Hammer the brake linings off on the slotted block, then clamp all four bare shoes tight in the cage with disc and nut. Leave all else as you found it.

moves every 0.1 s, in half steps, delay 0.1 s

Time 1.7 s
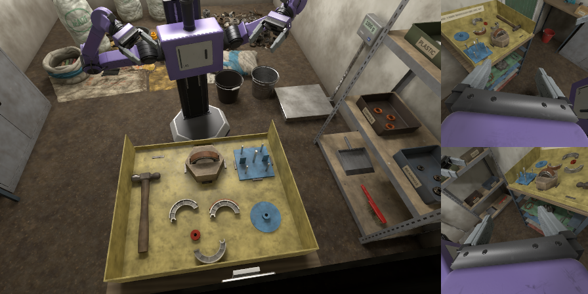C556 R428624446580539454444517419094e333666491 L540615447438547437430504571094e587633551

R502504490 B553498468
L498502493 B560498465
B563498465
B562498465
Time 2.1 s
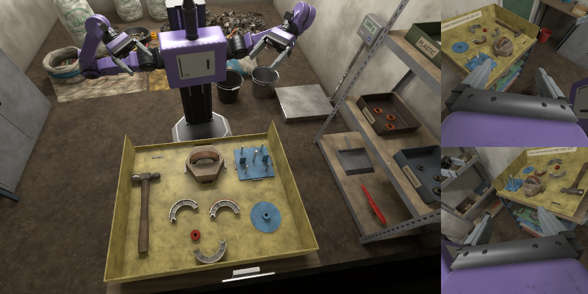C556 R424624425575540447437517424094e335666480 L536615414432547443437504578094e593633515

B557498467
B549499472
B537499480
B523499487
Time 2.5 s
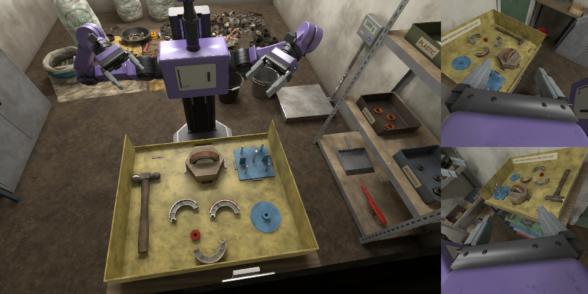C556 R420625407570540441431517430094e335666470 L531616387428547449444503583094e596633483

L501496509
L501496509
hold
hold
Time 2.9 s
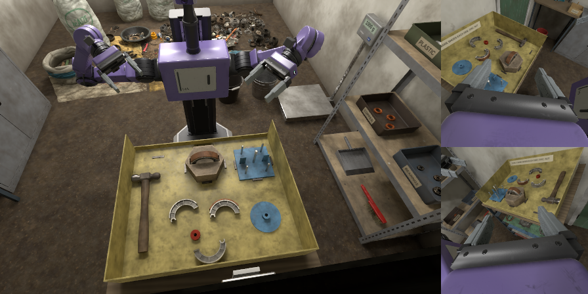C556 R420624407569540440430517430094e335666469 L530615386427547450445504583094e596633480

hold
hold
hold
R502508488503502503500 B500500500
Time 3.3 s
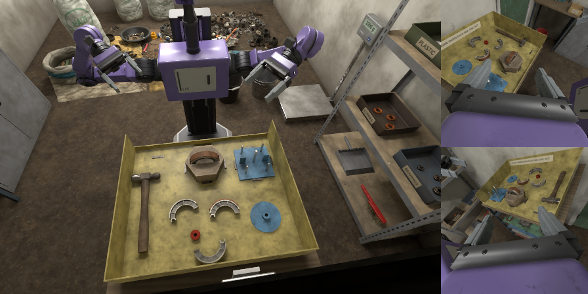C556 R420624406569540440430517431094e335666470 L530615385427547450445504583094e596633480

R508518469510506508500
R514536441518512515500
R519548419524516522500
R523558404526520527500
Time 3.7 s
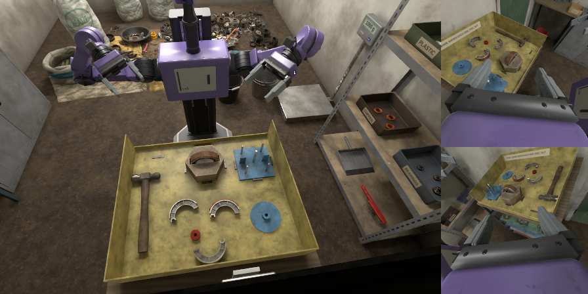C556 R421629398563550440425517436094e336659464 L530615386427547450445504583094e596633480

R521560397528522528500
R522562393529524531500
R522562393529526531472
R522562395527526530500
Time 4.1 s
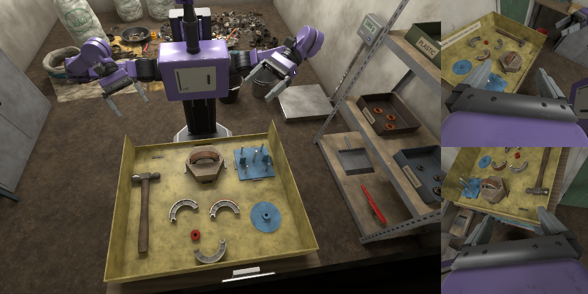C556 R426641377542572445414513451076e341646450 L530615385428547450445504583094e596633480

R522562395526526532460
R522562395524526531478
R522562395524528531500e589444410
R521560397524528531500e599452412
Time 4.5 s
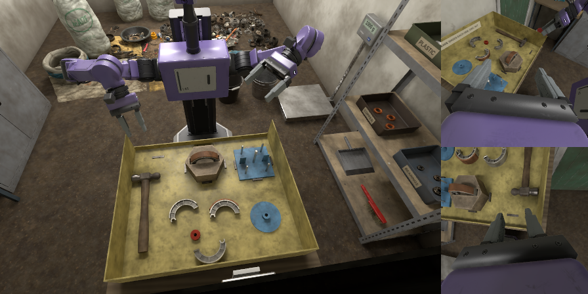C556 R429651361522585452406504465044e354634435 L530615386428547450445504583094e596633480

R520558398523528530500e608460415
R520552405521526530500e611468425
R517546417518522526500
R512532440512516520500
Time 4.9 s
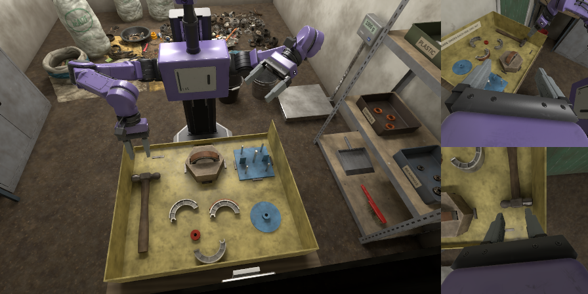C556 R432660345499593463403491479044e373628421 L530616385428547450445504583094e596633480

R506520462506510513500
R503508482502506507500
hold
hold
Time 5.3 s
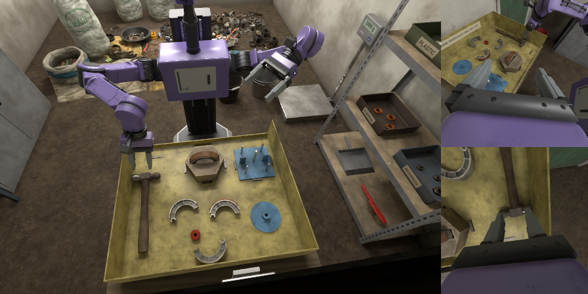C556 R433663340492594466402486484044e380627418 L530615386427547450445504583094e596633480

R500500500
hold
R498502499
R499514491
R498530482
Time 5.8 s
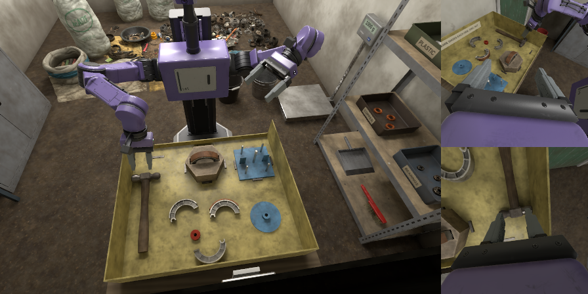C556 R433663339492594465402486484044e380627417 L530615386427547450445504583094e596633480

R499548474
R497560469500502500500
R498564471
R497560475
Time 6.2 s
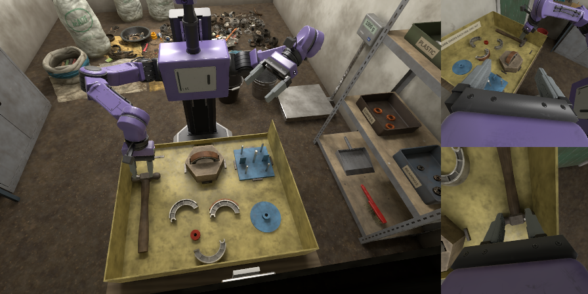C556 R433673334492594466402486485044e381631415 L530616385427547450445504583094e596633480

R495556479e496530488
R495552481e496530488
R495542485
R496530488
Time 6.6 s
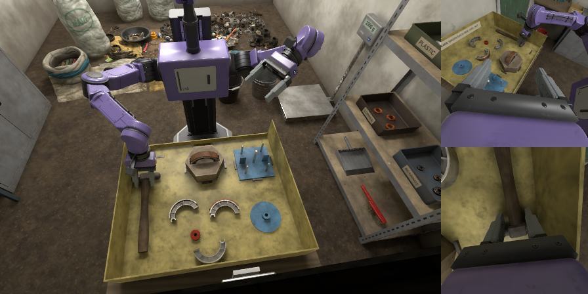C556 R432682331492594466402486485044e381636412 L530615385427547450445504583094e596633480

hold
R501506498
hold
R500502500500500500460
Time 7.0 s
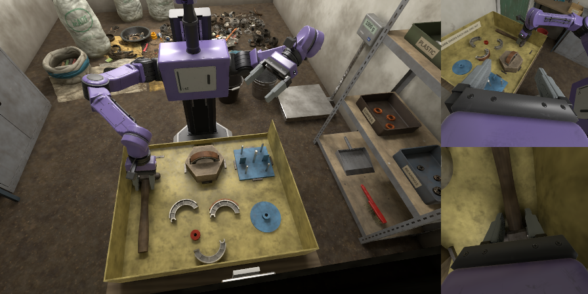C556 R432684330492594466402486485044e381637412 L530616385427547450445504583094e596633480

R500500500500500500460
R500500500500500500461
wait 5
R502478501 L512498479494494500500
R507452498 L528494455487486499500
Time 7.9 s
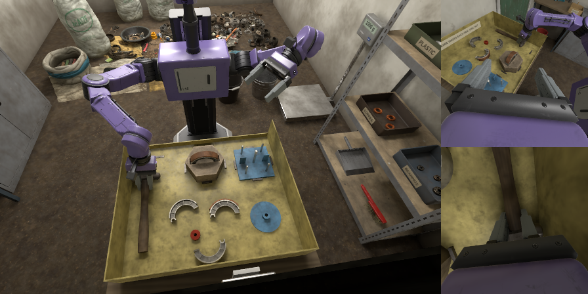C556 R432684330492594466402486485029e381637412 L530615385427547450445504583094e596633480

R513418499 L549492423479474498500
R521396502498496499500 L566486401470466499500
R532386506491488501500e522468509 L577484386465462497500
R541386510483478500500e510470513 L581482381463460496500
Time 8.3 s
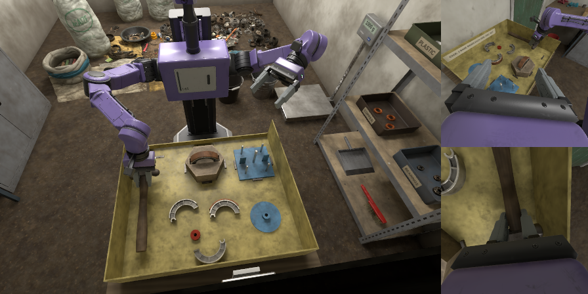C556 R434671330492594465402486484029e385631413 L539614371437540434433514573094e596633477

R552402516474464501500 L586480383459458495500
R560414521467454502500 L591474387455458493500
R567426526464450505500 L600468397451458489500
R569432527461450506500 L606460404448458484500
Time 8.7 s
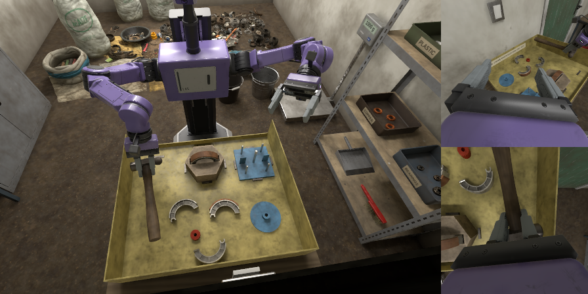C556 R443655332501587450408481465029e383627416 L553610351456523413419532549094e594632473

R566438528460452508500 L611454412443458480500
R566442528458452509500 L611448423439458474500
R566446528456456513500e483506506 L598444442437464469500e475464482
R566452528456458515500 L584440460435470464500e461440485
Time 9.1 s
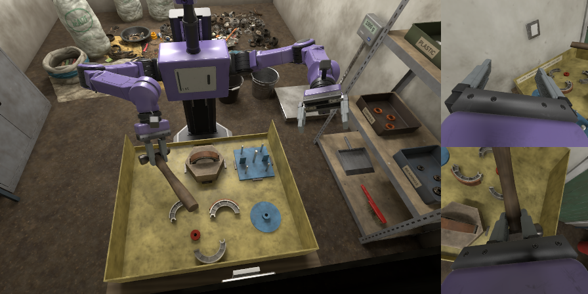C556 R455645336514572432423465447029e379627418 L572603335481495402416553514094e592630468

R566458530453460516500 L570434480434476459500e462448483
R564460529450462517500 L560432495434478455490
R565466532450464519500 L537436510438484450500
R567470532449466521500 L517446517439488446483
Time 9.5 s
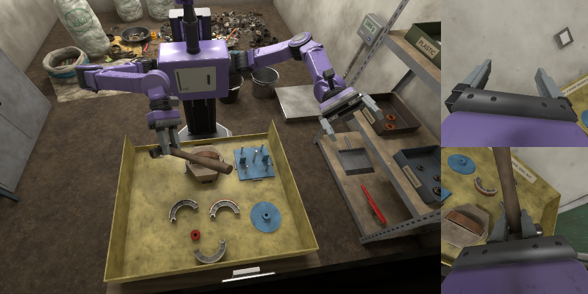C556 R467638341526553419441442444029e378628418 L583592331488461408432570479084e587625464

R567478532447468520500 L494456528443496441500
R567484532446472522500e506512490 L474468535447502438489
R565490532444476521500 L458480542450508435500
R565492532444480523500 L448496544453512434500
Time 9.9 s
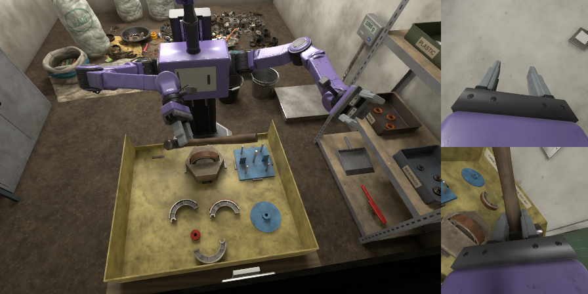C556 R479634346536530412460419456029e379630417 L582585336473439425459578452058e586628459

R564494534442482522500 L441514546458516432500
R562496533444484523500e526512482 L434528549463518430500
R551498528452486518500 L429542550467522429500
R536498523464490514500 L428552552472524429500
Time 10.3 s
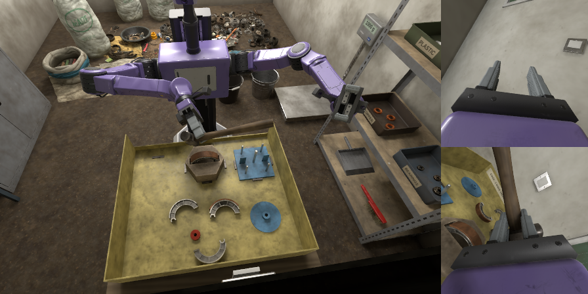C556 R490634351544505410477404483029e384631414 L572587344442441445486575435058e585630455

R518496514 L435564550475526426500
R508496507490498503500 L444576551478528425500
R501496503 L454586553482528424500
L463596552487530424500
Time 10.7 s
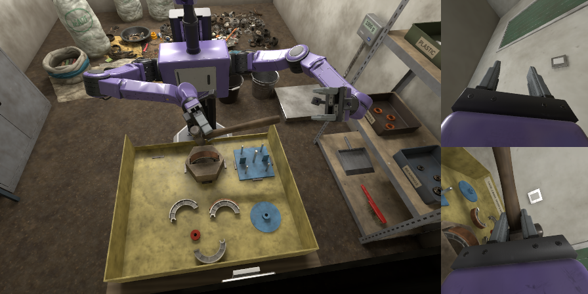C556 R494634353547497412481402494029e385632413 L562599352413466464506565424058e583631451

L472600551490530425500
L477600549492528428500
L483582538493522441500
L488556530495516457500
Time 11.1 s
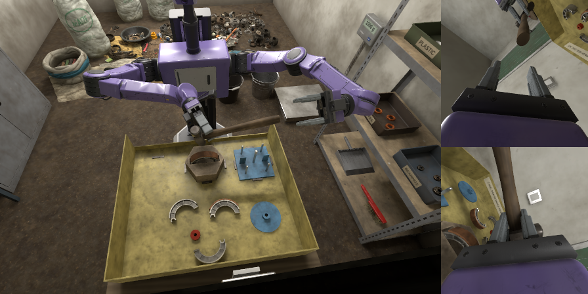C556 R494634353547496412481402494029e385632413 L557616361402505480519554418058e580630448

L493530519498510478500
L496512509500506489500
hold
hold
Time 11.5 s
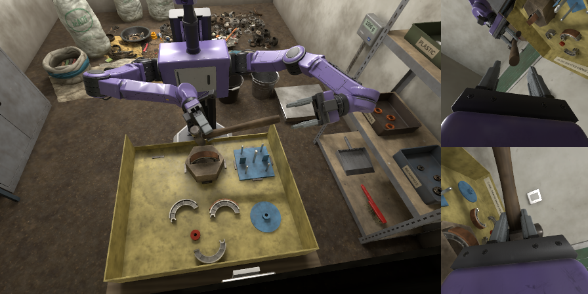C556 R494634353547496412481402494029e385632413 L556622364403519486522550416058e579629448

hold
hold
L499500502
L491502501
L473508498502500501500e498482512
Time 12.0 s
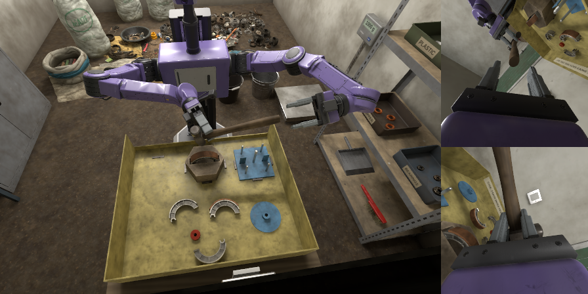C556 R494634353547496412481402494029e385632413 L555622363403519486522550416058e579629448

L455512495e496476520
L438514493502498501500e499474519
L434514494502498501500e498478516
L435514492
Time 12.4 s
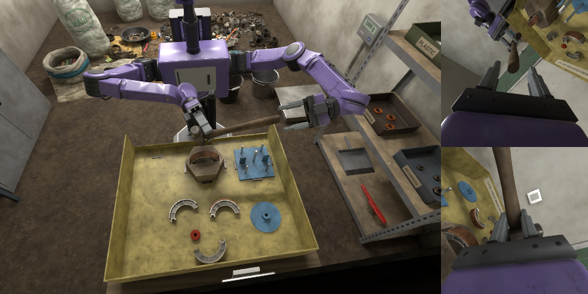C556 R494634353547496412481402494029e385632413 L546624362403519486522551417058e579625451

L436512492
L435512492
L438510493
L449510493
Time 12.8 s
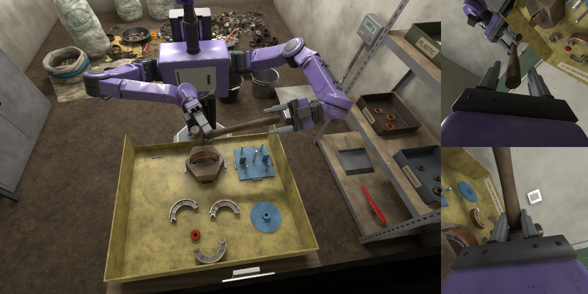C556 R494634353547496412481402494029e385632413 L535627361403519486522552417058e577622452

L465506497
L481504499
hold
hold
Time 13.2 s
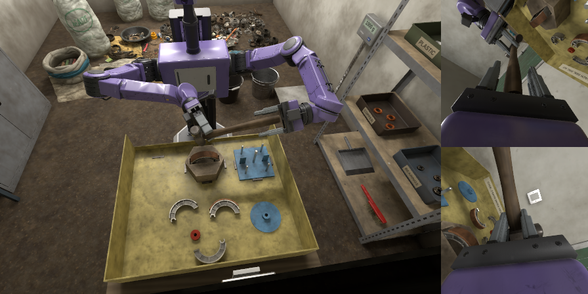C556 R494634353547496412481402494029e385632413 L530628360403519486522552417058e576621452

L499498502500500500460
L499498502500500500460
L499498502500500500460
L499500502500500500475
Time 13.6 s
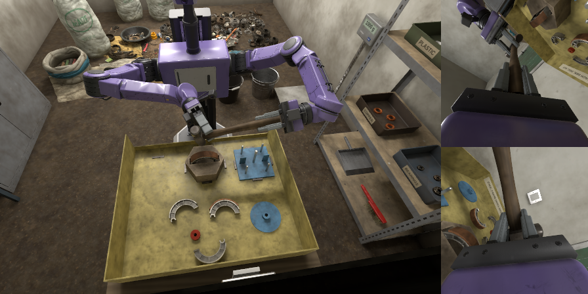C556 R494634353547496412481402494029e385632413 L530627360403518486522552417025e576621452

hold
hold
hold
hold
R504486491500500500540
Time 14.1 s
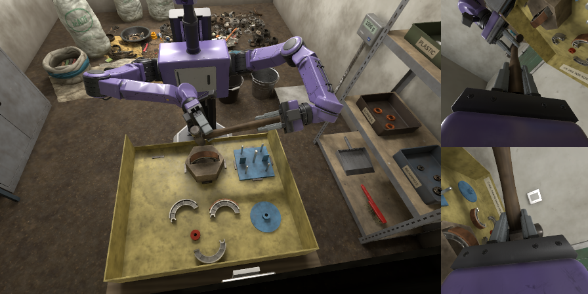C556 R494634353547496412481402494029e385632413 L530627360403518486521552417025e576621451

R509476476500500500540
R515464461500500500540
R518464453500502500517e528492494 L499492504507502505500
R518468464500508500500 L498494506541496512500
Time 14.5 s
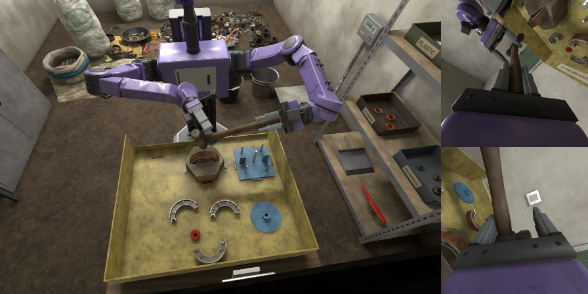C556 R496630348547497412482402493083e388630413 L531628359404520482526552418025e576620452

R519480479500514500500 L495496509580492516500
R518490492500518500500 L491498512607490522500
R520492499500520500500 L489496511617488524500
R517494500500520500500 L491498507620484523500
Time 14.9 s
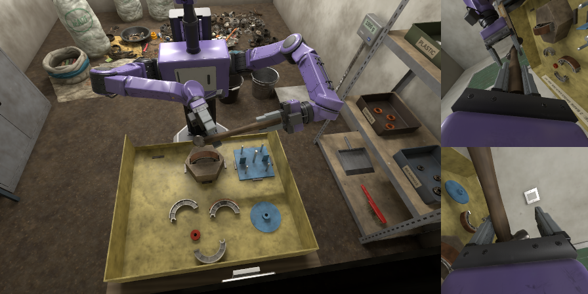C556 R499627345538498408482402494083e395628412 L531628360403520485525588460025e575620452

R519494501500520500500 L495498502621478521500
R518494503501520498500 L496498505621478521500e488490498
R518492503501520498500 L497498503619478520500
R516492502503520499500e552500499 L497500503619478519500
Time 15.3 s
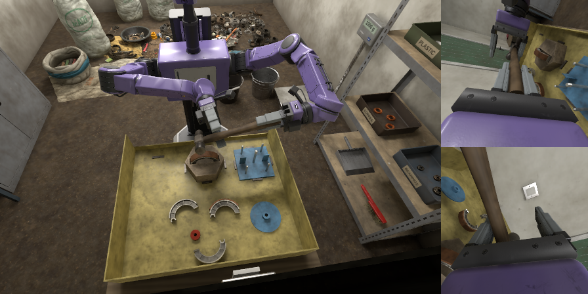C556 R502627345527499404481402495083e404626412 L530627360403519485513594532025e574618452

R516492502502520501500 L497502503619478519500
R516490502502520501500 L497502503620478517500
R518488503500520500500 L496502505620480517500
R518488503502518501500 L495504507620482517500
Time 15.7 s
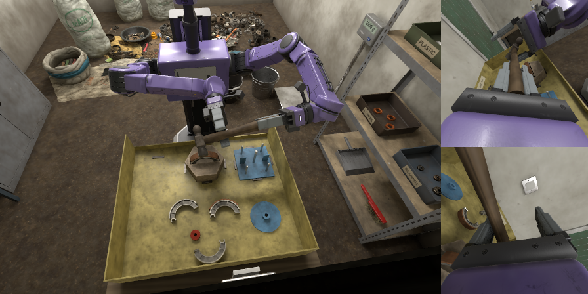C556 R505626346515501401482402496083e413626412 L530626360403518484495550586025e573617452

R518490503503518499500 L496506505620480517500e487492495
R518490503503520499500 L493506506623482516500
R516490504500520500500 L494506504617482513500
L494506504583488509500
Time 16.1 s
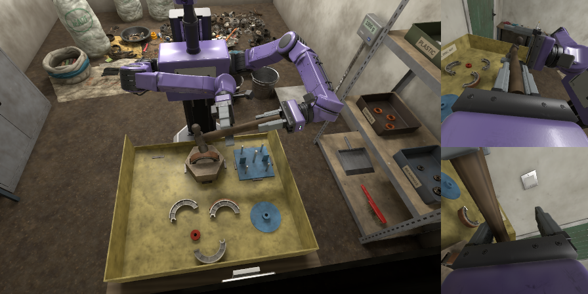C556 R508626346504503400482402496084e423626414 L530626360403518485481480596025e571616451

R504492501
hold
R498494499501500498500 L497506503503502497500
hold
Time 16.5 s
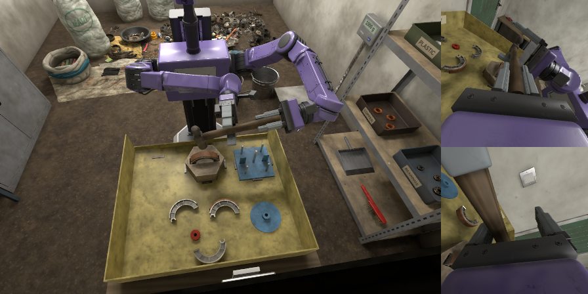C556 R509625346501502400482402497084e425626414 L530626360403518485479462590025e571616451

L499506504
R500484500 L499498504499502502500
R496430500e501484509 L495460502498502523500
R491368501e506466524 L493414502494502547500
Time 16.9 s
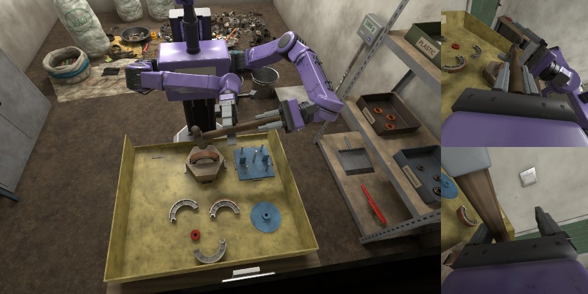C556 R509623346501503400482402497084e425625415 L530625360402515485480462590025e571616451

R489318502e516454536 L489382502494502566500
R490332503e523456539 L486394503494502564500
R494472504e499492504 L489502502499502519500
R499640502e474538466 L494628500506500464500
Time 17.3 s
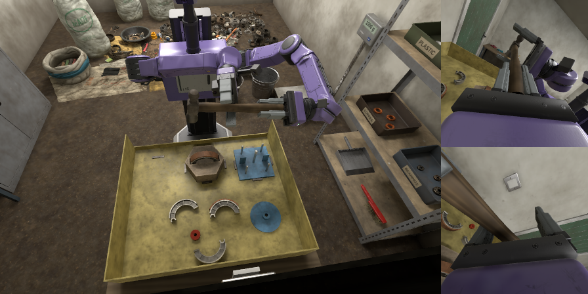C556 R507599346500502400482402498083e427619419 L529608360403479486496460592025e575620451

R503786499501500498500e469586436 L493738495512498419500
R501862496e492622432 L488796491517498397500
R500770504 L489720500512500425500
R501522509e499506497 L502518507500504496500
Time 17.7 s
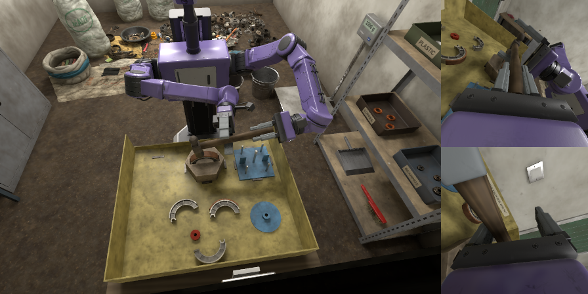C556 R507650345500501400482402499082e424635409 L527650359405528485475461588027e569617449

R500288504e494424536 L512336507492502555500
R500168506e506390562 L512234509484504586500
R498170512e532404573 L505234515483504588500
R496338505e516454536 L501380509492504542500
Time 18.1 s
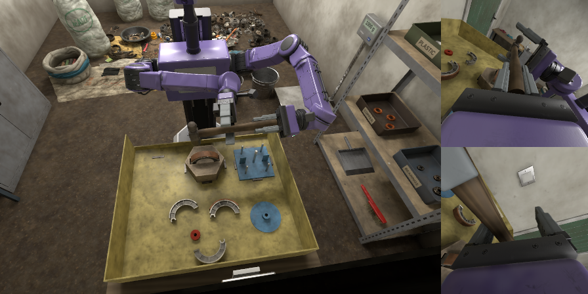C556 R507608346500503400482402497083e426621417 L528616360402489485491460591025e575620451

R500562500e489518485 L502554501503500482500
R504754495e469574443 L505702493512498432500e479486494
R503854493e484614431 L495778490515498405500e452472481
R499814502e501610447 L492744499513502417500
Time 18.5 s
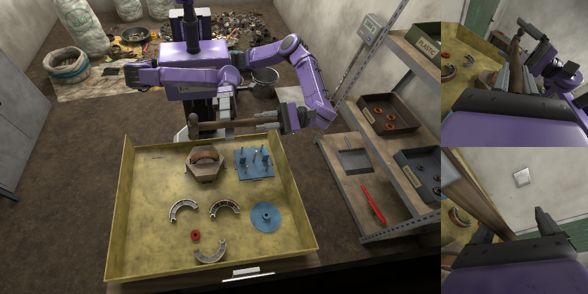C556 R507633345500502400482402498083e424629412 L528638359402516484479459589025e571617450

R497580507e499526487 L498554506503504482500
R498328506e495438530 L509366510493504546500
R500178504e503390559 L510242508484504584500
R502160511e529398574 L505220515482504592500
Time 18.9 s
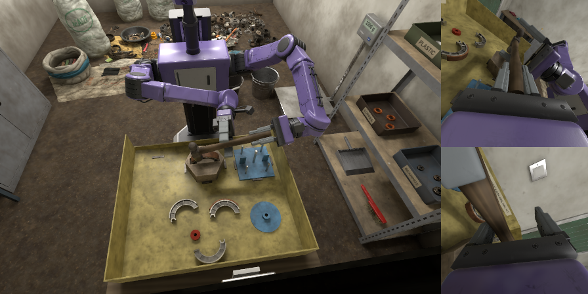C556 R507627345500503400482402497084e424627413 L528631359401506484483459590025e573618451

R497294507e523442545 L503342510490504554500
R499518502e493504495 L499516502501502496500
R503722497e470564450 L504672495511500444500
R503840493e479606432 L497766492516498410500
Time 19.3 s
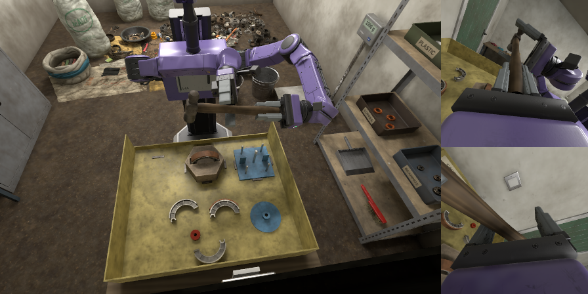C556 R507614346500502400482402498083e425623416 L528623360401497485488459590025e574619451

R502844501e502622441 L492770499515502407500
R498632506e501548477 L495598507505504465500
R498374506e496454522 L508396507494504536500
R500194504e498394555 L512254509487504578500
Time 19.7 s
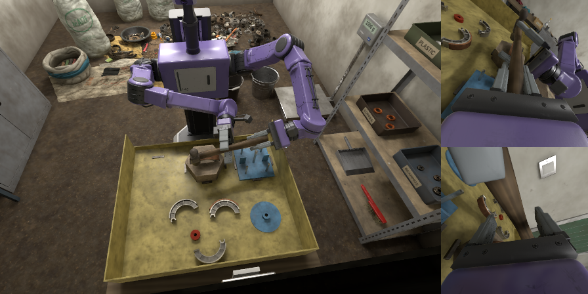C556 R507644344500502400481402498082e424633410 L527647358404523484475459588025e570617450

R504156512e524394571 L507216516481504593500
R496252509e528432554 L504310512487504566500
R497472501e500492506 L499482502499504508500
R501684498e474552458 L504642495510500452500
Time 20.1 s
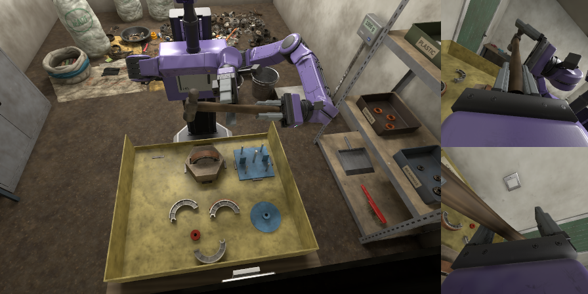C556 R507601347500503400482402498083e427620419 L528612361402484487494461592025e575620451

R503824493e474596434 L499752491514498413500
R503866499e499626435 L491784495515500401500
R500682506e502566468 L494640504506504451500
R498420506e495472513 L506430507497502525500
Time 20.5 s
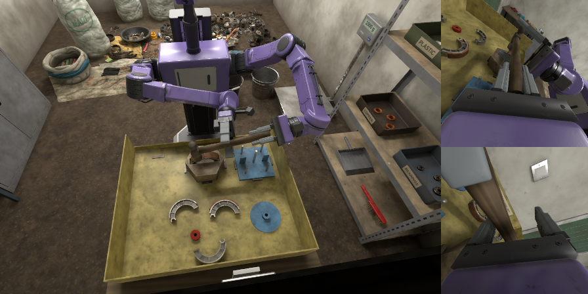C556 R507653346501502400482402498082e425636409 L527652359406529485474461588027e569617448

R499216502e496400550 L514276508490502571500
R502156511e518390569 L509220514482502590500
R496214509e530418565 L503278514486504574500
R497426503e505480515 L499446504497504518500
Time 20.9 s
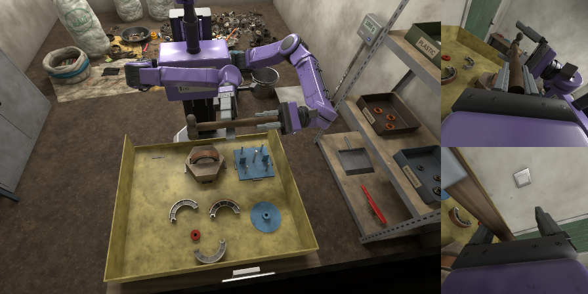C556 R507604346500503400482402498083e427620418 L528614360402486485492460591025e575619452

R501642498e478540468 L504612495508502462500
R503804493e470592435 L501738492514498420500
R502872494e496624434 L491790495515500401500
R500730504e503582460 L492676503509502437500
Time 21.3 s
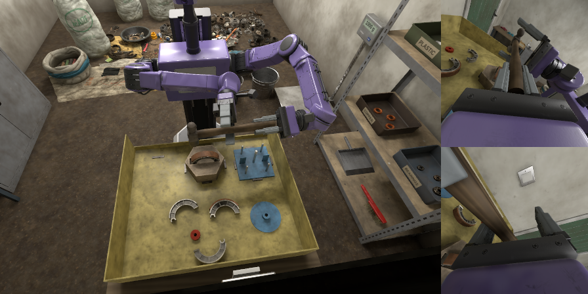C556 R508640345500502400482402498083e424631411 L528643359404521484477460589025e571617450

R497466507e496488505 L503468510498504510500
R500246506e493410545 L513300510491504563500
R503160510e511390566 L513224511486504587500
R498188510e533410571 L505252515485504582500
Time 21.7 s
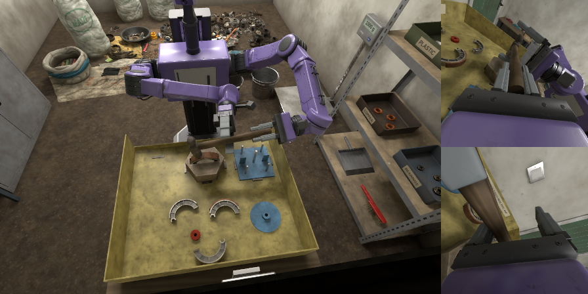C556 R508613346500503400482402497084e425625415 L529620360401494485489459591025e574619451

R495382502e511468526 L498412506495504530500
R498602499e482528476 L501580498504500474500
R504780495e468582438 L503718493514500426500
R504864495e490620432 L495784492516498403500
